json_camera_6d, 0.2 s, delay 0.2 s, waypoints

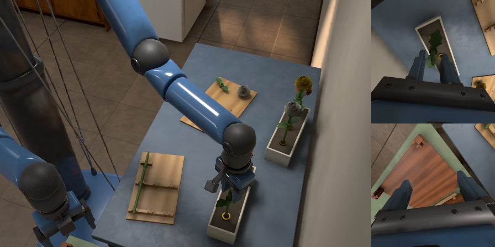R -275 268 885, 6 70 71, 80 -46 39, 94. L 123 183 982, 2 66 75, -58 -61 55, 32. Base. Camera 1048, 0 -66 -75
{"right": {"position": [-0.275, 0.268, 0.885], "rotation": [-0.604, -0.546, 0.581, 0.795, -0.465, 0.390], "gripper": 0.094}, "left": {"position": [0.123, 0.183, 0.982], "rotation": [-0.817, 0.445, -0.366, -0.576, -0.607, 0.548], "gripper": 0.032}, "base": [0.000, 0.000, 0.000]}

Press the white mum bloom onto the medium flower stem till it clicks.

{"right": {"position": [-0.274, 0.268, 0.884], "rotation": [-0.604, -0.546, 0.581, 0.795, -0.464, 0.390], "gripper": 0.094}, "left": {"position": [0.162, 0.134, 0.996], "rotation": [-0.817, 0.445, -0.367, -0.577, -0.608, 0.545], "gripper": 0.032}, "base": [0.000, 0.000, -0.001]}
